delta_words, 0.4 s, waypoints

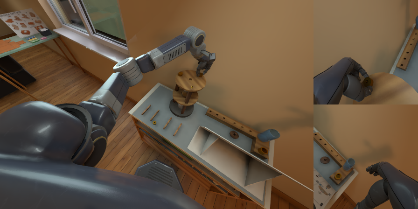R 665 423 34, 0 100 0, 39 0 92, 96, tips 15 -12 123, 21 106 124, 4 106 125, -13 107 122, -28 104 102. L 260 400 500, 0 100 0, -91 0 -41, 11, tips 14 -28 124, 17 -63 126, 6 -44 69, -10 -42 62, -22 -41 56. Base. Head 23 55. Camera 723, 0 82 57, 100 0 0

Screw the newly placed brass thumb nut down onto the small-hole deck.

R right 0 tipaway 0 L right 0 close 11t493486498i507513497m500500500r500500500l500500500 B500500500
